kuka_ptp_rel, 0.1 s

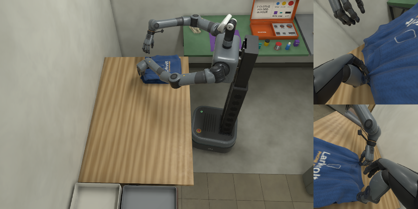R joints 63 53 -50 75 103 -69 -46, 671 -187 179, 1 0 -100, 29 96 0, 57, tips 17 10 124, 27 83 125, 6 84 125, -16 84 121. L joints 71 26 -72 57 91 -47 -23, 697 0 57, -2 4 -100, -48 88 5, 0, tips 18 -45 123, 25 -62 123, 6 -54 126, -13 -54 121. Torso joints 658. Base. Camera 167 1461 1758, 16 -56 -81, -97 -22 -5

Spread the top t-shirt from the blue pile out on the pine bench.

R: GRIP(57.4)
L: SET_ring({ring_x 0.5, ring_y 1.6, ring_z -0.1})
